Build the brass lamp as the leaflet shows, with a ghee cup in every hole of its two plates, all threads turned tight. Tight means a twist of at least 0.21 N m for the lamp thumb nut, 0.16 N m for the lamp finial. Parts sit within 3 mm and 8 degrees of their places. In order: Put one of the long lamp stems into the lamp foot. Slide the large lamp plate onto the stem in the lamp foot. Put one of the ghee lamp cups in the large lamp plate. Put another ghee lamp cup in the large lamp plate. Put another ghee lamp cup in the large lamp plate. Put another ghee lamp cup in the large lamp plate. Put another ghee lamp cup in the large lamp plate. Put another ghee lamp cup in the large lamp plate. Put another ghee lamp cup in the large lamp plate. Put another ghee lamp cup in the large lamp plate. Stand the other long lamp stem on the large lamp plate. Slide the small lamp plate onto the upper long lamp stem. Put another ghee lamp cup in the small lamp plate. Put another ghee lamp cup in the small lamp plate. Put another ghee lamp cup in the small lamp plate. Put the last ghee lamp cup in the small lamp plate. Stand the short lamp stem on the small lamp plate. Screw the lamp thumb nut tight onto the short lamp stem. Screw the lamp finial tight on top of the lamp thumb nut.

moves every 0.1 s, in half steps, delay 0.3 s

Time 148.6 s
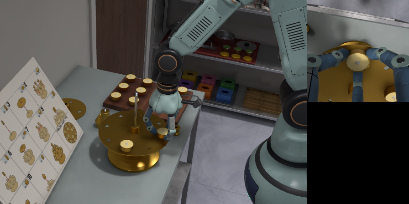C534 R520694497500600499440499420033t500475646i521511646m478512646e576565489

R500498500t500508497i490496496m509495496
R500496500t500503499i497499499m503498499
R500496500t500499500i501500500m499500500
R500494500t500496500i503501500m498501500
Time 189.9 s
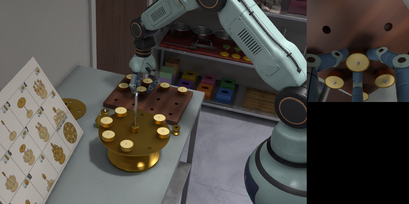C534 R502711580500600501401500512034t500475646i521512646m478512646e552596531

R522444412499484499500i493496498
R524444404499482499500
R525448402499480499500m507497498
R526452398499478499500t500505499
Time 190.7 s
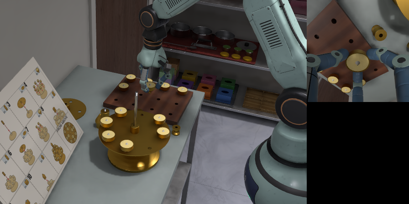C534 R510689551500600501400500492034t500475646i522512646m478513646e566573509

R525476391497476500500
R524480388497476500500
R519484388499476499500
R512490387499476499500
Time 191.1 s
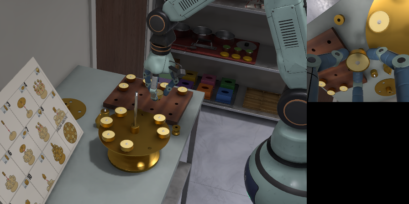C534 R516681527500600501403500474034t500475646i522512646m478513646e577565496

R499498392499480499500
R480512408497482500500
R464526426497486500500
R454536446499488499500
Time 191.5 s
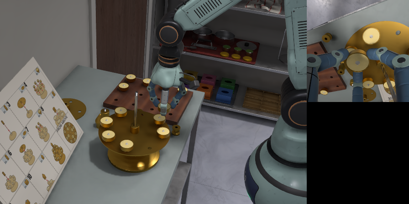C534 R520678503499600501409500458034t500475646i522512646m478513646e587561488

R455542460499490499500
R472540478
R490534491
R499518499
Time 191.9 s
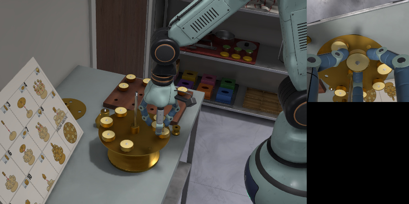C534 R514682487500600502415501448034t500475646i522512646m478513646e581563486

R501506499
R500500500499500501500
hold
Ri493497497m506496497
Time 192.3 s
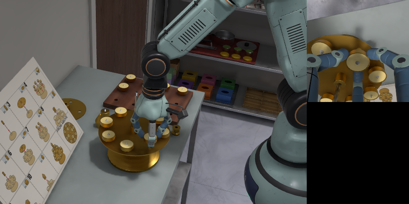C534 R511689484500600501416501446034t500475646i522512646m478513646e573566485

hold
R500502497
hold
R499506499
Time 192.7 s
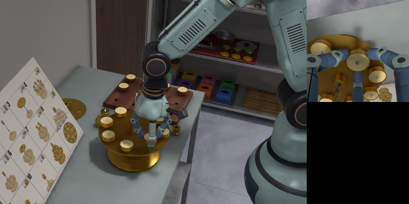C534 R511689484500600500416500446034t500475646i521512646m478512646e573566485

R500510500
R500510500
R500510500
R500510500
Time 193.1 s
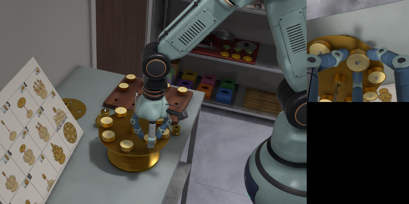C534 R511690483500600500416500446034t500475646i521512646m477512646e573566485

R500512500
R500512500
R499510501
hold
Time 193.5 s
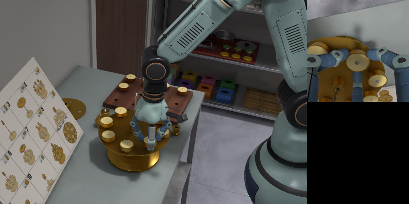C534 R511693483500600500416500446034t500475646i521513646m477512646e571567485

hold
hold
R500500500t500503499i495497498m505498499
R500498500t500501500i498499500m502499500
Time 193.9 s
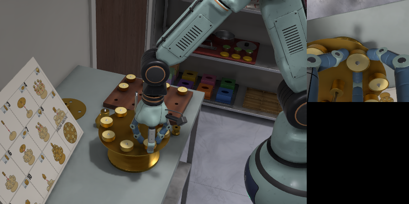C534 R511694483500600500416500446034t500475646i521512646m478512646e570568485

R500496500t500499500i501501500m499500500
R500492500t500497500i503502500m497501500
R500478500t500495500i504503500m496502500
R503464503t500491500i508504500m493505500
R521460513500502500500t500493500m495504500
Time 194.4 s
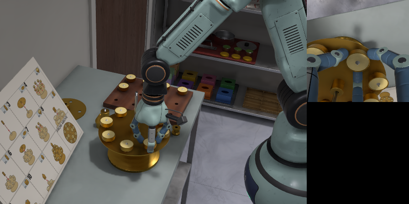C534 R511694483500600500416500446037t500473647i523513646m476513646e570568485

R538462523500506500500
R543472536500508500500
R538486547501510499500
R517498568501512499500
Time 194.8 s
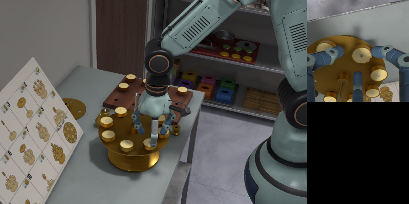C534 R513686485499600500415500447053t500465646i530517646m470517646e576565485

R493506590500516500500
R472514601500518500500
R461518604501520499500
R457520603501522499500
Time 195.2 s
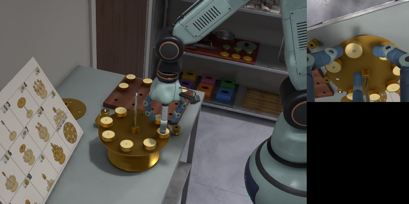C534 R519684498499600500411499454054t500464646i531517646m470518646e583562487

R452520602500522500500
R452520602501522501500
R452520602503524500500
R454520603503524500500
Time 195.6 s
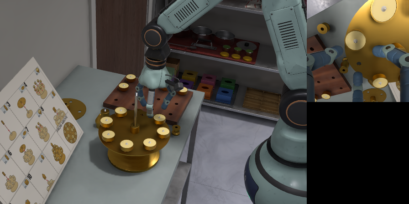C534 R510687520500600499405500468054t500464646i531517646m470518646e573567495

R455522602501522501500
R457522603501522501500
R458522605501522501500
R462522606501520501500
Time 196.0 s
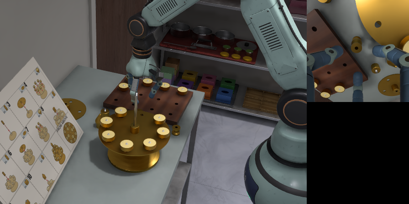C534 R499692545500600499401500487054t500464646i531517646m470518646e559578509

R465524605501520501500
R468526603501518501500
R470528594503514500500
R475528577504510501500
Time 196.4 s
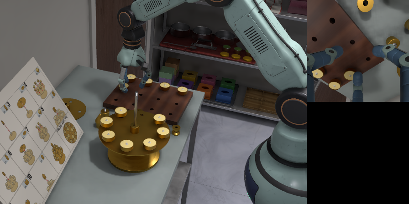C534 R492696565500600499400500501054t500464646i531517646m470518646e552587519

R483530555503508503500
R490532529
R496532510
R499518501
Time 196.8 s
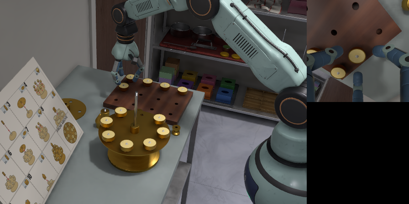C534 R486702583500600500401500511054t500464646i531517646m470518646e546602532

R499506499500500500500
hold
hold
R501512501t500506500i495498500m505497500
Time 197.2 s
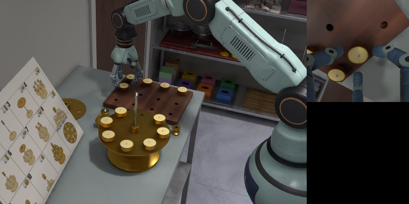C534 R485707586500600500401500512054t500464646i531517646m470518646e545607535

R501524501t500501500i498499500m502499500
R501526501t500505499i494497499m506496499
R500518500t500505500i496498500m504498500
R500510500t500504500
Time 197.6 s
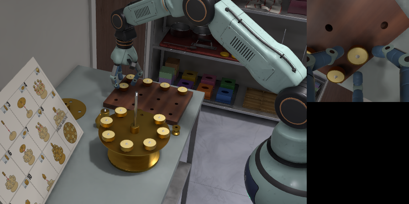C534 R485709586500600500401500512050t500467646i529517646m472516646e545608535

R500506500t500504501i497498501m503498501
Rt500500501i500500501m500500501
Rt500504499i495497498m505497498
Rt500509497i489494496m511494496
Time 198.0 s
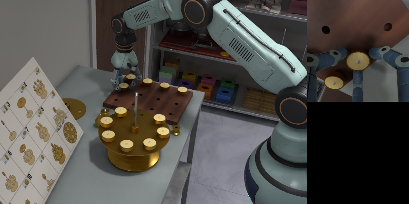C534 R485712586500600500401500512040t500472646i525514646m476514646e544610536

Rt500511496i487492495m513492495
R500496500t500509497i489494496m511494496
R500480500t500508497i490494496m510494496
R501462496t500507497i491495496m509495496
